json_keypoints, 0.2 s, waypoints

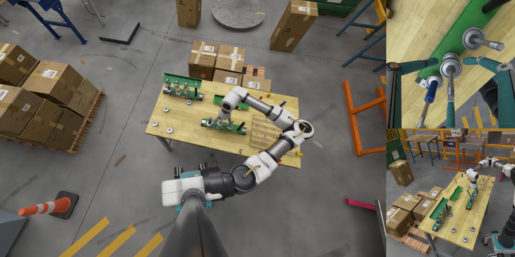R 417 -262 107, 0 0 -100, -97 22 0, 59, tips 0 -36 200, 31 18 199, -31 19 200. Base. Camera 43 -17 1043, 36 -4 -93, -13 -99 0
{"arm": {"points": [416.8, -262.4, 226.9, 455.7, -270.9, 107.0, 379.0, -253.3, 106.8], "thumb": [0.0, -35.6, 199.6], "index": [30.8, 17.6, 199.1], "middle": [-31.1, 18.5, 199.7]}, "base": [0.0, 0.0, 0.000]}

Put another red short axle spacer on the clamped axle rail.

{"arm": {"points": [413.0, -267.0, 249.6, 452.0, -275.5, 129.7, 375.0, -257.8, 129.4], "thumb": [0.0, -35.2, 199.6], "index": [30.8, 17.3, 199.1], "middle": [-31.1, 18.3, 199.8]}}
